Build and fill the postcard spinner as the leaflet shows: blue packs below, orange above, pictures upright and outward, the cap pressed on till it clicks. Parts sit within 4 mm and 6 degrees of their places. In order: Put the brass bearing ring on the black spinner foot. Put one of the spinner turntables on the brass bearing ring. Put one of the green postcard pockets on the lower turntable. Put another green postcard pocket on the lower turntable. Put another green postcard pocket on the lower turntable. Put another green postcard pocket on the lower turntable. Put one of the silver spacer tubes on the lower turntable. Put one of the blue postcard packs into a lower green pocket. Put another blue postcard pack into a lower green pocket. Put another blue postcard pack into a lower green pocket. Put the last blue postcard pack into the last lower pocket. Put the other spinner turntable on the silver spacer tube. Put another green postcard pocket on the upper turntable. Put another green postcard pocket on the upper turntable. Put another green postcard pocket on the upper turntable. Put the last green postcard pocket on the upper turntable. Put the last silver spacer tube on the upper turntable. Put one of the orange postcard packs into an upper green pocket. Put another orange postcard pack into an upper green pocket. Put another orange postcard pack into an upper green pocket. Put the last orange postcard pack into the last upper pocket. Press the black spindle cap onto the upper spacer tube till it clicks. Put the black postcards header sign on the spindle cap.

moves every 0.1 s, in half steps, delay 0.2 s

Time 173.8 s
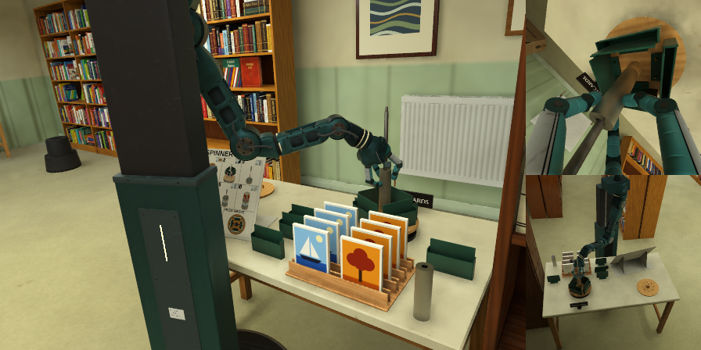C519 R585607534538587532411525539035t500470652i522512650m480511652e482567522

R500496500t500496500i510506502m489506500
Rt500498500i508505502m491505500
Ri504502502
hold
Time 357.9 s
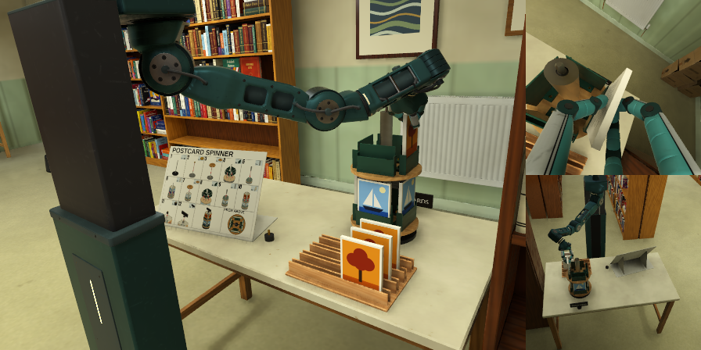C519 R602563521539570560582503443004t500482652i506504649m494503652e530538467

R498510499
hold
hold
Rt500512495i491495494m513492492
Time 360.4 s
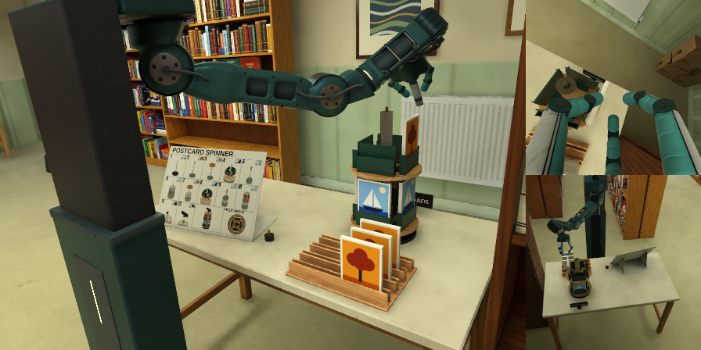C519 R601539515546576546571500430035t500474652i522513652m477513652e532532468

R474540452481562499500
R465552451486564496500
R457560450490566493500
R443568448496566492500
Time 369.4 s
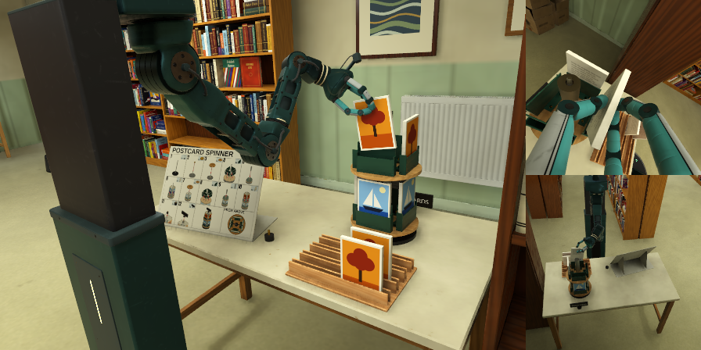C519 R571550521568557455442504419005t500482653i506503651m493504649e492568501

R491510506
R491506506502500501500
R494504506502500504500t500517491i485490489m511492493
R504504498508500510500i485490489m511492493
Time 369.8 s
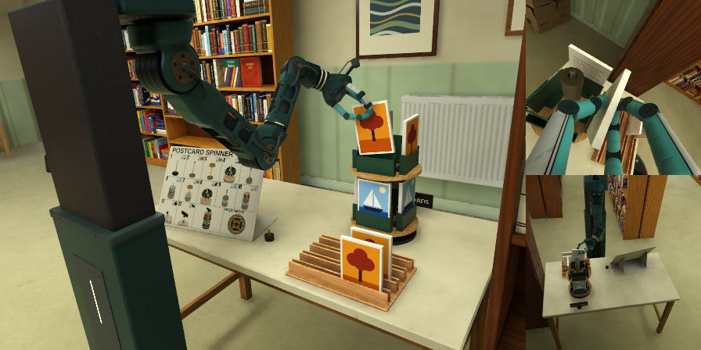C519 R569552522568558455442505419005t500482653i506503651m493504649e490569501

R512504489512500515500i485490489m511492493
R517508485513500516500i485490489m510492493
R517516485512500515500i485490489m510492493
R513526487508500510500i485490489m510492493
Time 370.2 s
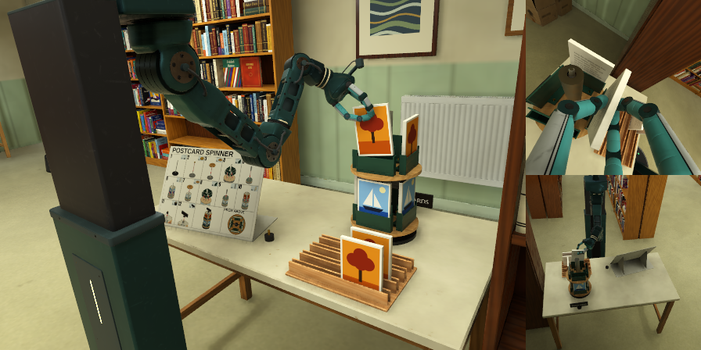C519 R572554520562567460442505419005t500482653i506503651m494504650e494567500

R508532491i485490489m510492493
R503534495502500501500i485490489m510492493
R501532496i486490489m510492493
R499526497i486490489m510492493
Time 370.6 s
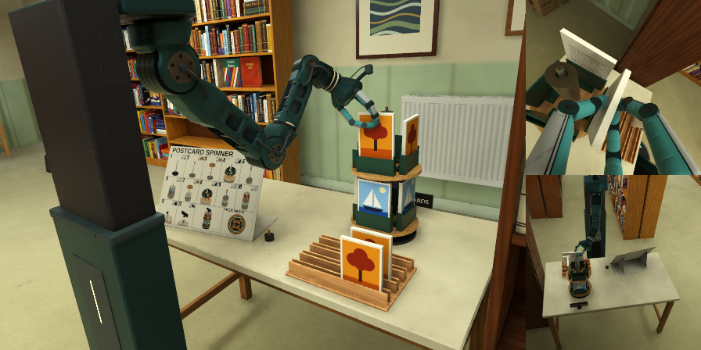C519 R573560519560570462441505419005t500482653i506503651m494504650e495569496

R501520498i486490489m510492493
Ri486490489m510492493
R500504500i486490489m510492493
Ri486490489m510492493
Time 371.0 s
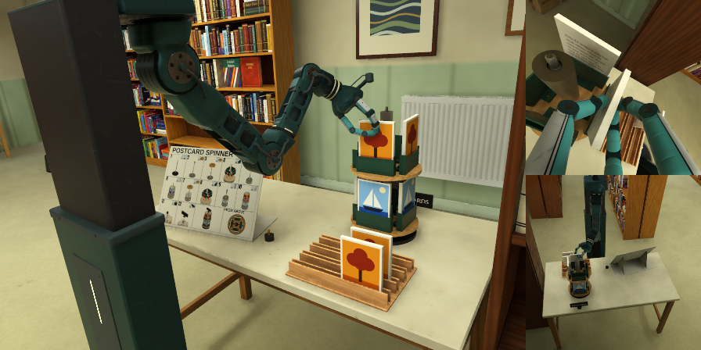C519 R573565518560571462441505419005t500482653i506503651m494504649e493571495

Ri486490489m510492493
Ri486489489m510492493
Ri486489489m510492493
R505500496500492500500i486489489m510492493
R508500491500484500500i486489489m510492493
R514502486500474500500t500516492m512493492
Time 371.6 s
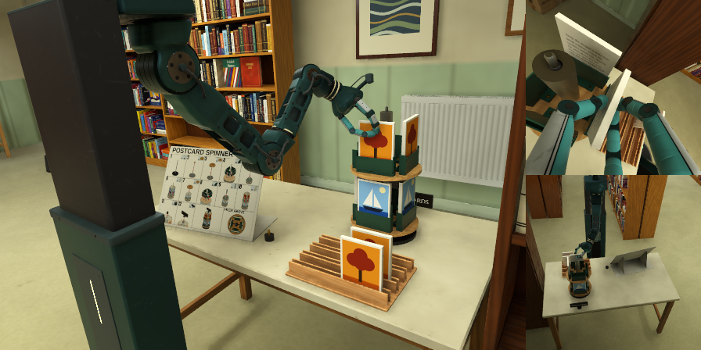C519 R574565518561571464445506417005t500482653i506503651m494504649e493571494

R521502483500466500500
R527502482500458500500
R532502481500452500500
R535502483500448500500
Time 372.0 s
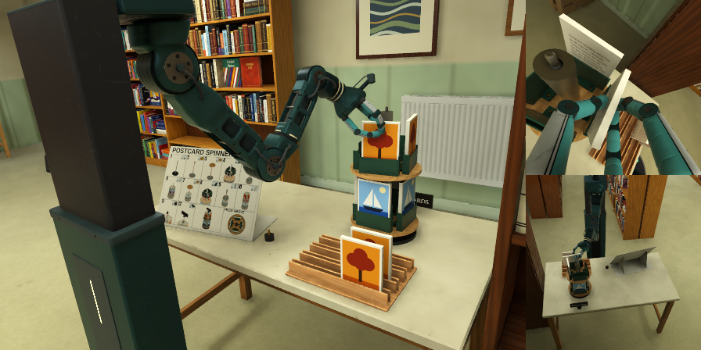C519 R578565515568570481468505405004t500482653i506503651m494504649e495574487

R538502487500448500500
R540502490500448500500
R540502493499448502500
R540502498499446502500
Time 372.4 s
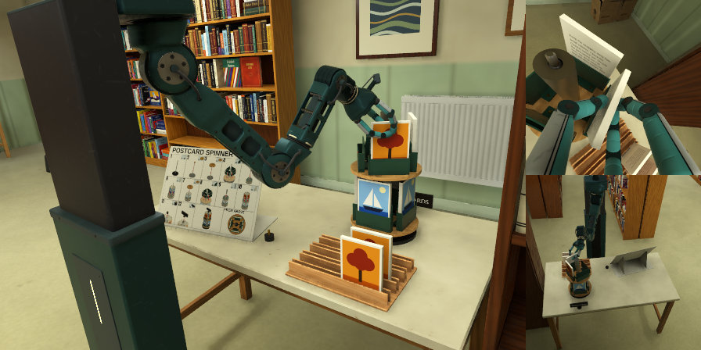C519 R585565514571570504500505400004t500482653i506503651m494504649e502573477

R540502500500446500500
R540502505500448500500
R538500508500450500500
R534500510500454500500
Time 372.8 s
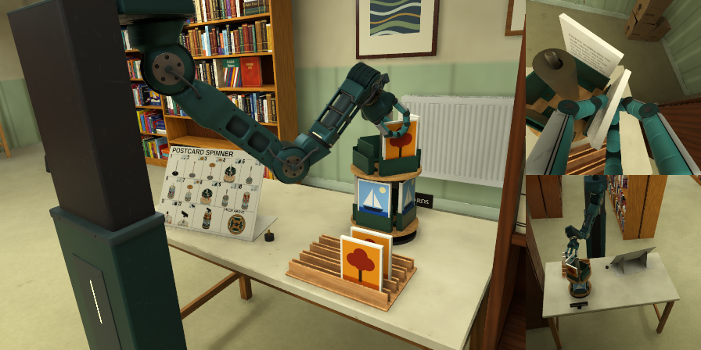C519 R593565514565570530538505407004t500482653i506503651m494504649e512566470

R528500509502462501500
R519500508502474501500
R511500505500484500500
hold
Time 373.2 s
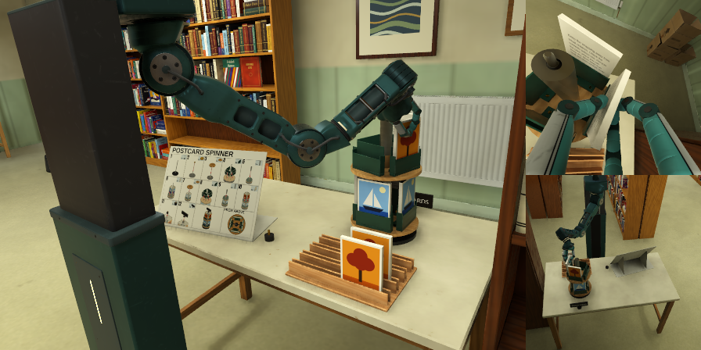C519 R598565517554570547562506421004t500482653i506503651m494504649e520556467

hold
R501500503500500500500
hold
hold
Rt500511494i492495493m505497495
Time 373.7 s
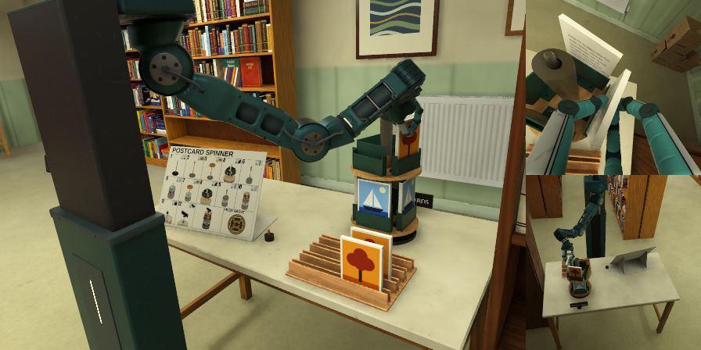C519 R598565517552570549564505424004t500482653i506503651m494504649e521554467

R502500501t500500498i506503499m493504501
Rt500492500i515509501m485509503
Rt500491500i517510502m483510504
Rt500492501i516509503m486508503
Rt500497500i507504501m494503501
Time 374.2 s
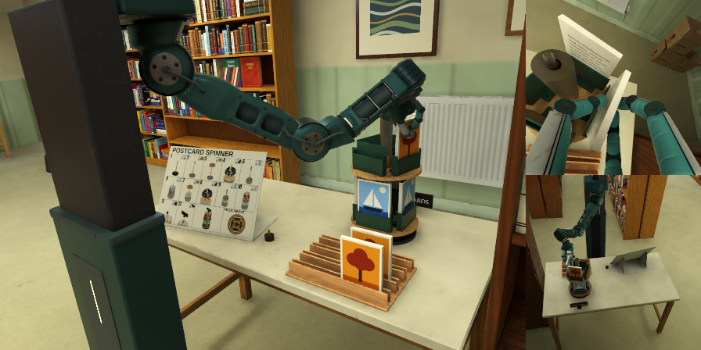C519 R599565517552570549564505424025t500476652i517510651m482510651e521554467

Ri501501500
Rt500501500
Rm501499500
R500496500
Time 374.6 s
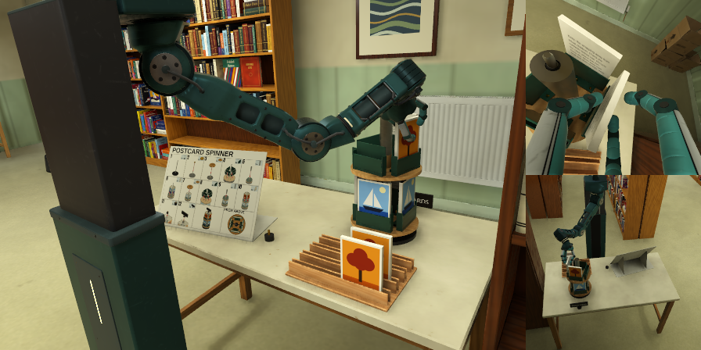C519 R599565517552570549564505424037t500474652i523513652m477514652e521554467

R500482500
R500464500
R500442500
R498426499
R497414498499500502500
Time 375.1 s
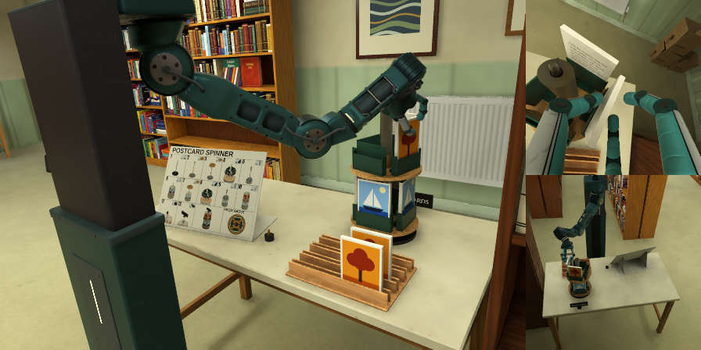C519 R599558517552570549564505423036t500474652i523513652m477513652e523551467

R494420491496504502500
R484446473490516508500
R472482452487530513500
R459520435484544513500
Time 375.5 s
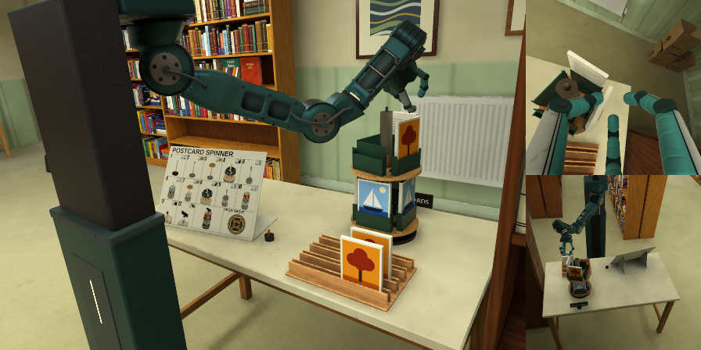C519 R597542514552573544560504420036t500474652i523513652m477513652e527543468

R452550427486556510500
R445566427488564507500
R441574430492564502500
R438578430496562499500
